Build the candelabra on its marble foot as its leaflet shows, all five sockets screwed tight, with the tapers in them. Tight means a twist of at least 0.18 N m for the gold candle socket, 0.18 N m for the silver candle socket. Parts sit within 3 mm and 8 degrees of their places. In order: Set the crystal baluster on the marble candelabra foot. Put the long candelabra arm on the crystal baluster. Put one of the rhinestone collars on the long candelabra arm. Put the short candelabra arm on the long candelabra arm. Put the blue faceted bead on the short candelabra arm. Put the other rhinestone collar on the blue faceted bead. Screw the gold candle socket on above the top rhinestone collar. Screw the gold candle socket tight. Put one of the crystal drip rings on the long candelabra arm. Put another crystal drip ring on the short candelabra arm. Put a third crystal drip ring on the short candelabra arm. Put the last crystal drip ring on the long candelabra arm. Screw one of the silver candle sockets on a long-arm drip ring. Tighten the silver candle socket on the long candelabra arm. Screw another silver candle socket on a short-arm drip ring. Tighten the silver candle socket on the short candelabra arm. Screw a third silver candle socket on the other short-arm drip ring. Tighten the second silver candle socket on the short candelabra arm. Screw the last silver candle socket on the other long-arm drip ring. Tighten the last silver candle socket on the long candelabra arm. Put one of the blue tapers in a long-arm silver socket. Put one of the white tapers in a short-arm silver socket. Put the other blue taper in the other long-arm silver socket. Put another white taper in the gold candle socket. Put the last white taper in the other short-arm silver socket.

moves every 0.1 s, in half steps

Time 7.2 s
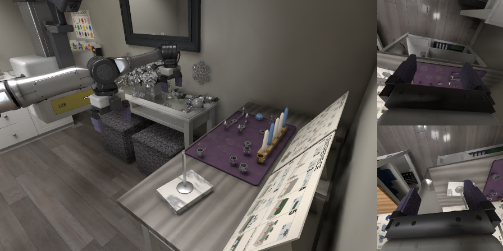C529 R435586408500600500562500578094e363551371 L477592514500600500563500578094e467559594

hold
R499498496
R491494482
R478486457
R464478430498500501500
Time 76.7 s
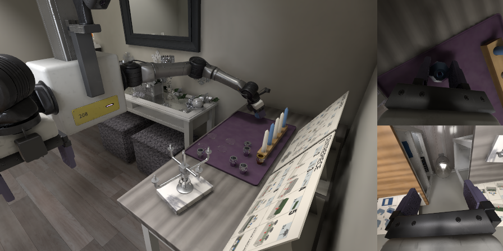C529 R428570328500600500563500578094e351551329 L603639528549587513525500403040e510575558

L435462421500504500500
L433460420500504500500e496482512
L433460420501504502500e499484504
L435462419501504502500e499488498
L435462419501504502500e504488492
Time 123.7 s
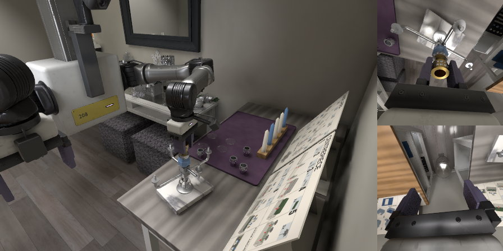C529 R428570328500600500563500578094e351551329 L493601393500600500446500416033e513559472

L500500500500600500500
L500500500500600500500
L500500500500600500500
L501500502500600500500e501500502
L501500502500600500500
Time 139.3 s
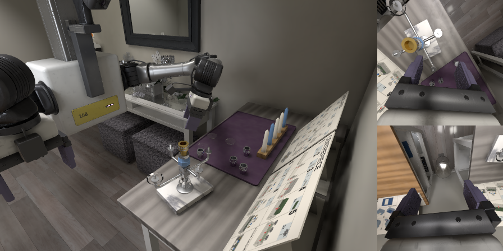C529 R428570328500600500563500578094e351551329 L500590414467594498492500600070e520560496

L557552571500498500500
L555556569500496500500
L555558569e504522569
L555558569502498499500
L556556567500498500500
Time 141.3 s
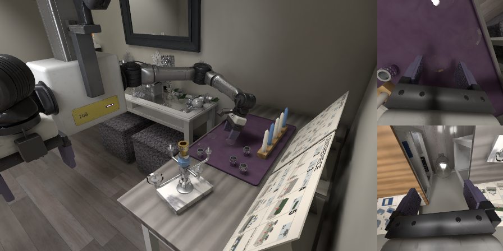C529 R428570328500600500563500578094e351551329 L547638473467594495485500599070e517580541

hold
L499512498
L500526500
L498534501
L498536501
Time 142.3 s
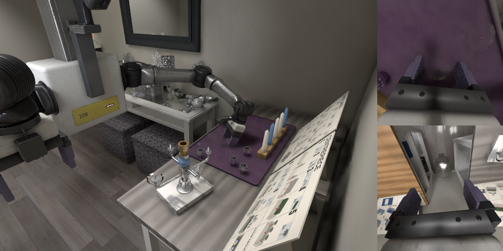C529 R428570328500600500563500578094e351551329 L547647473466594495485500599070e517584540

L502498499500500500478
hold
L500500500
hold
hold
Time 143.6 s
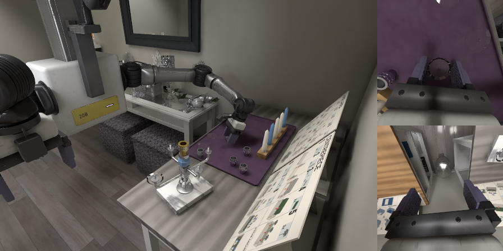C529 R428570328500600500563500578094e351551329 L546642470467594495484500599053e517582540

L473448431500494500500
L466448417500494500500e513482455
L466450417e514478450
L468448416498496501500
L468448416500494500500
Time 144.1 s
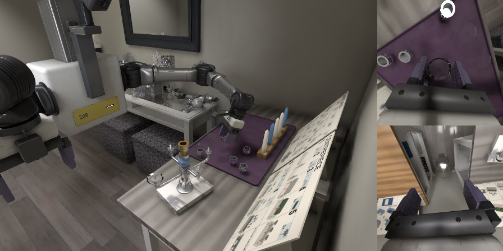C529 R428570328500600500563500578094e351552329 L537628447467594493479500598053e521578528

L467446414500494500500
L467450414500494500500
L468450416498494501500
L466448417498494501500
L465448415500494500500
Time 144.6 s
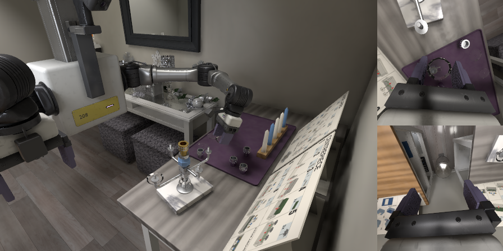C529 R428570328500600500563500578094e352551329 L528613424467594491474500596053e522573510

L467450414500494500500
L466454412500494500500e490474421
L466460412500494500500e486474420
L463468409500494500500e480476416
L462478405498494501500
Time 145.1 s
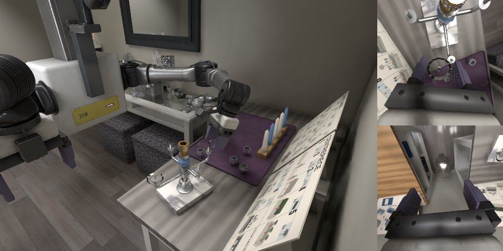C529 R428571328500600500563500578094e351551329 L518603400468594490468499595053e519566487

L462486405498492501500
L465488410500494500500
L472496429499496498500
L480498452499496498500
L492500477
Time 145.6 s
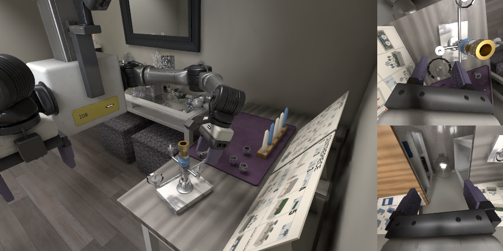C529 R428570328500600500563500578094e351551329 L510601381468594488464500593053e511565467

hold
hold
hold
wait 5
L485502493
L470502487
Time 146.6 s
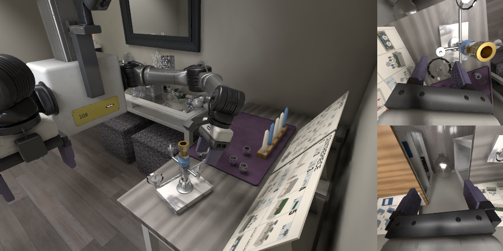C529 R429570328500600500563500578094e351551329 L509601380469594488463500593053e510565466

L466506487
L471510489
L483512493
L493510498
L500508500
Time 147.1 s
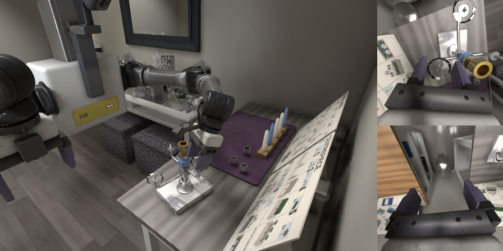C529 R428570328500600500563500578094e351551329 L503603378469594488463500593053e509566465

L502508499
L502510499
L500512500
L500514500
L501514502
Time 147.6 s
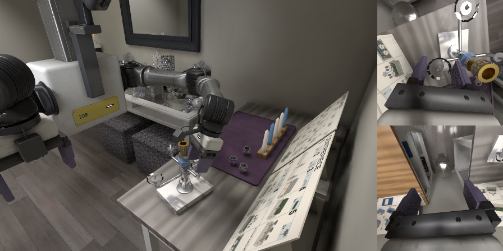C529 R428570328500600500563500578094e351551329 L503606378469594488463500593053e510568465

L501514502
L500514500
hold
L500502500
hold
hold
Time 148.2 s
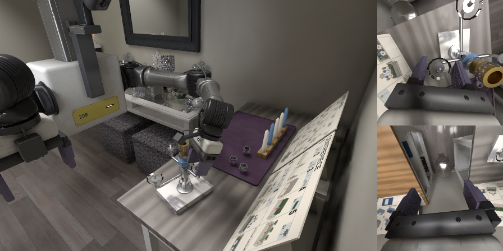C529 R428570328500600500563500578094e351551329 L503609378468594488463500593053e510569465

L500500500500500500511
hold
hold
hold
hold
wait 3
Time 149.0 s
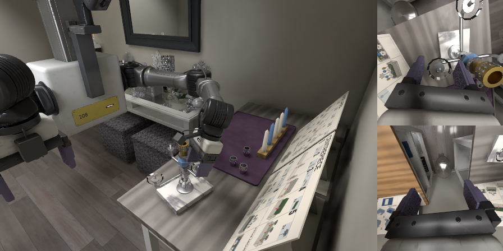C529 R428570328500600500563500578094e351551329 L503609378468594488463500593064e510569465

L504480501
L516462503500502500500
L545466518500508500500
L567482538500516500506
L559494570500524500500
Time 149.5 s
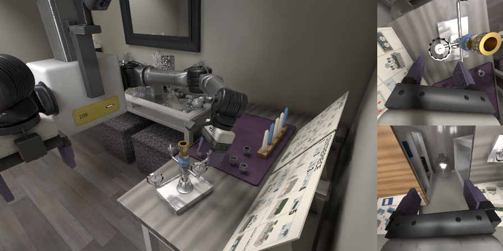C529 R428570328500600500563500578094e351551329 L513603384468594490471500596064e511566467

L537498597500534500500
L522502609500538500500e538498586
L517502611500538500500
L514500610500538500500
L510502611503538501500
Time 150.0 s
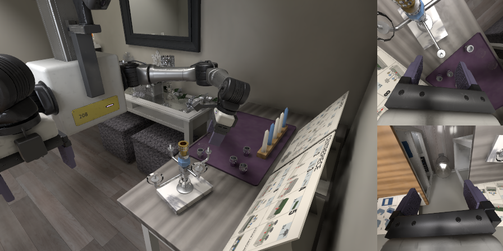C529 R428570328500600500563500578094e351551329 L519603413467594501506501600070e520567490

L506508611503536501500
L503520609501536502500
L499538603500536500500
L492552596502534499500
L486564590503530501500e497522575
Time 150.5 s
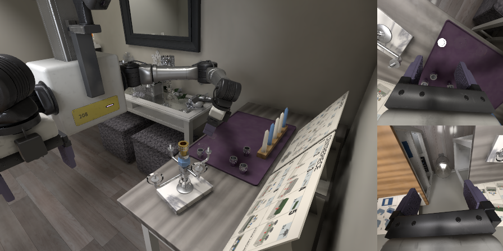C529 R428570328500600500563500578094e351551329 L519610439469594512535500593070e522571514

L483572583501526502500
L480576575500524500500
L479578571500524500500
L480574562500522500500
L483566553501516502500
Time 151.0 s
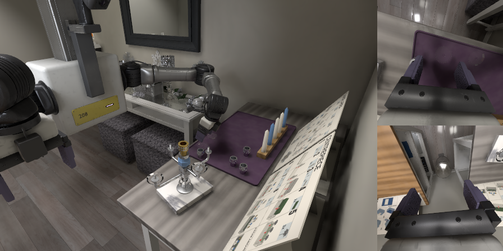C529 R428570328500600500563500578094e351551329 L514632460472594519557500582070e520579531

L488548536501512502500
L493528522500508500500
L497514510
L498506505
L499502503
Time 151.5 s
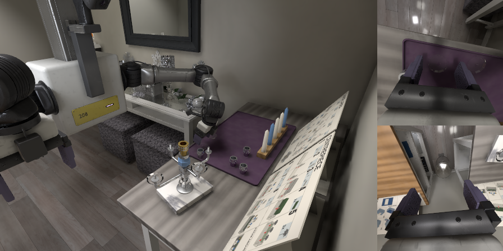C529 R428570328500600500563500578094e351551329 L512638465473594521561500579070e519582536

hold
hold
L500514500
L500526500
L500534500
L499534498e501508491
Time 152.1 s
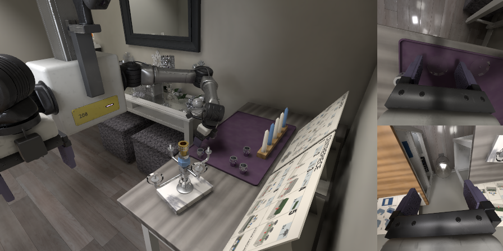C529 R428570328500600500563500578094e351551329 L512643465473594521561500579070e518584536

L500528500
L502518499
hold
L500502500
L500500500500500500478
hold
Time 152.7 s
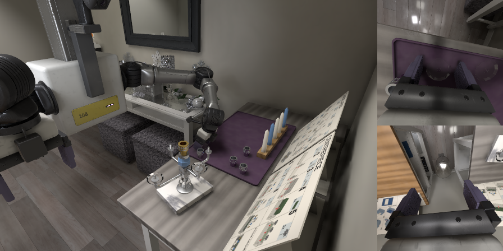C529 R428570328500600500563500578094e351551329 L512647465473594521561500579070e518585535

hold
hold
hold
hold
hold
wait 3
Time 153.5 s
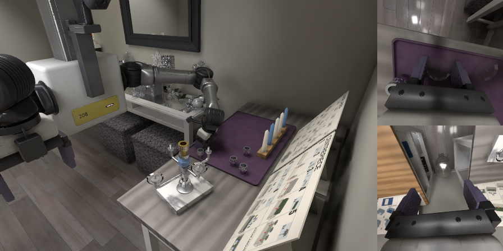C529 R428570328500600500563500578094e351551329 L512647465473594521561500579053e518585535

L497482497
L491460493500496500500
L478440480500486500500
L464428466500478500500
L457420458500474500500
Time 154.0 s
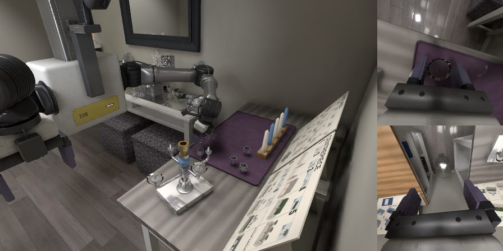C529 R428570328500600500563500578094e351551329 L507633460471594517551500586053e519581534

L455420457501472502500
L453420459501472502500e508466469
L453420459500472500500
L456424454500470500500
L459432447501468502500
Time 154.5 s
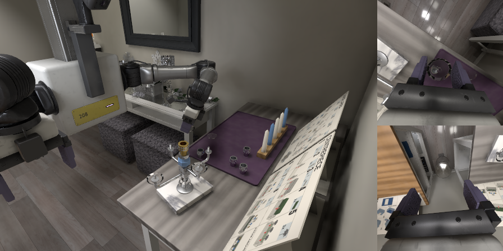C529 R428570328500600500563500578094e351551329 L494612448467594509526500597053e521573526

L467444438501466502500
L474456433500466500500
L479468431498466501500e502480448
L485478429498466501500e501480449
L491486427500466500500
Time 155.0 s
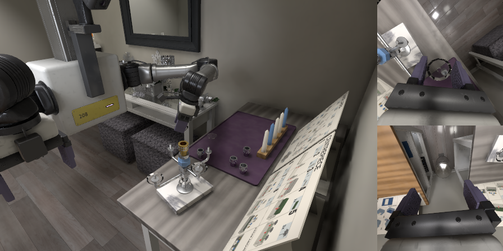C529 R428570328500600500563500578094e351551329 L488602429466594498493500600053e522567511

L492490426500466500500
L494494425497466499500
L496498429499468498500
L497500446500474500500
L499500462498482501500
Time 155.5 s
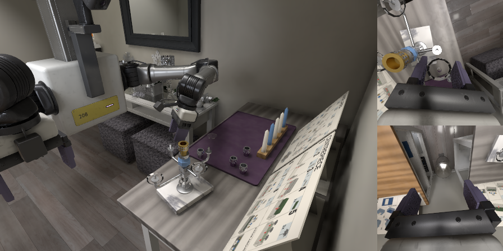C529 R428570328500600500563500578094e351551329 L486601411468594488466500594053e521565496

L502500482
L501500496500498500500
hold
hold
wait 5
L485502495
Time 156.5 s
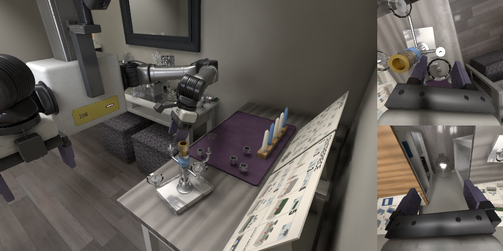C529 R428570328500600500563500578094e351551329 L487601410468594488464500593053e521565495

L470504487
L465508485
L470510487
L483510493
L493510498
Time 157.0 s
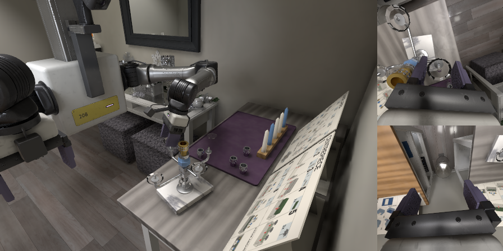C529 R428570328500600500563500578094e351551329 L479603407468594488464500593053e520566490

L500508500
L500508500
L500510500
L500512500
L500514500
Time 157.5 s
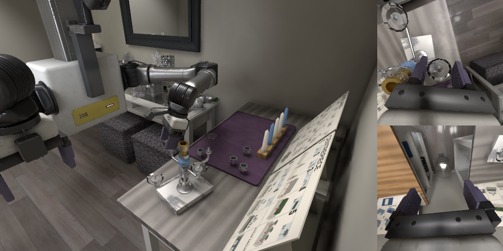C529 R428570328500600500563500578094e351551329 L479606407468594488464500593053e520567490

L500514500e500500500
L502514499
L502514499
hold
L498502501499500498500
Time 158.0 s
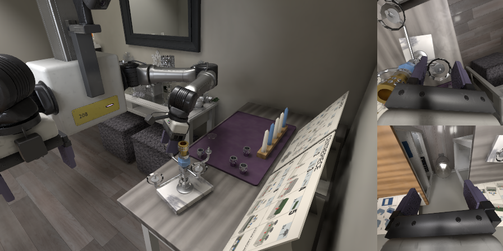C529 R428570328500600500563500578094e351551329 L479609407468594488464500593053e520568490

hold
hold
L500500500500500500511
hold
hold
hold
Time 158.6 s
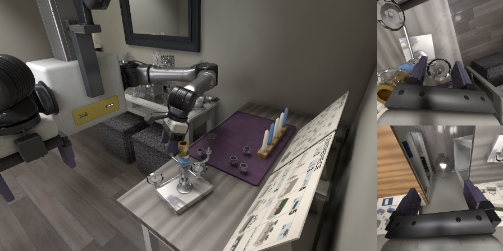C529 R428570328500600500563500578094e351551329 L479609407469594487464501593054e520568490

hold
hold
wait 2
L503482503
L509464512500504500500
L525468540501514496500
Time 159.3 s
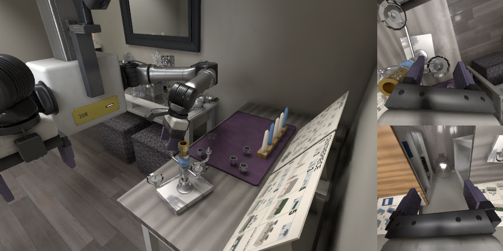C529 R428570328500600500563500578094e351551329 L480605408468594488465501594064e520566491

L540484570504524492506
L548502587503530490500
L551516588502532489500
L552528585502532489500e504508575
L551536583503530490500e501508578
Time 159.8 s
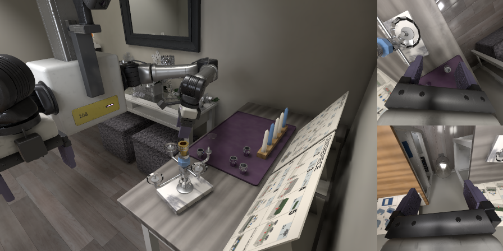C529 R428570328500600500563500578094e351551329 L493607429475597497491501600070e522567511

L550542584502530489500e497514575
L549546582500528489500e493518575
L548548579500528489500e491518580
L548548579500528489500e489518574
L548546579498528490500
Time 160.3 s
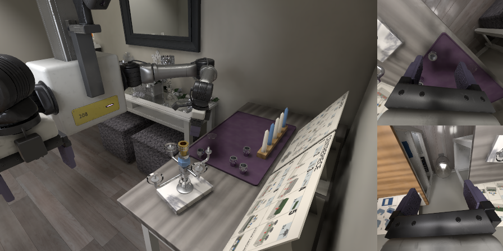C529 R428570328500600500563500578094e351551329 L506619452485599502518500598070e520571532

L547552577498528490500
L547552577498528490500
L547550577497528491500
L549548576497528491500
L546548575497528491500
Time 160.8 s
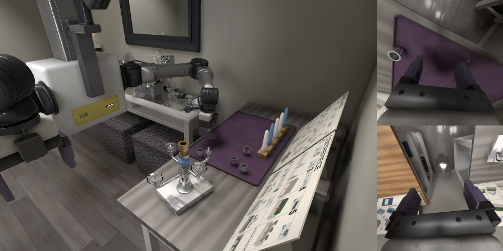C529 R428570328500600500563500578094e351551329 L520633473495600502544500590070e513576552

L541544566497524492500
L535536555497520492500
L524524538496514495500
L514514521497508499500
L508508510499504498500
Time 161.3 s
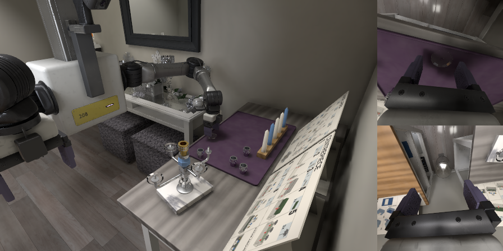C529 R428570328500600500563500578094e351551329 L528641486499600500558500581070e507577563

L504504505
hold
hold
hold
L500518500
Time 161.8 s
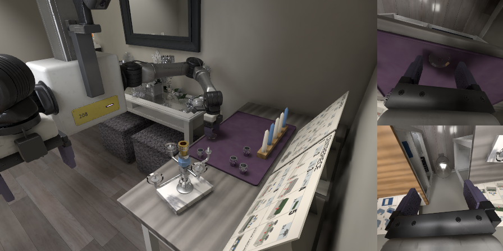C529 R428570328500600500563500578094e351551329 L528642486500600500559500581070e507577563

L500534500
L500534500
L500524500
L500514500
hold
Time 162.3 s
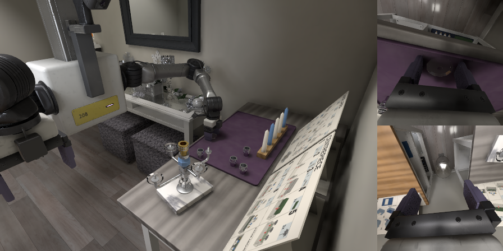C529 R428570328500600500563500578094e351551329 L528649486500600500559500581070e507579562

hold
L500500500500500500478
hold
hold
hold
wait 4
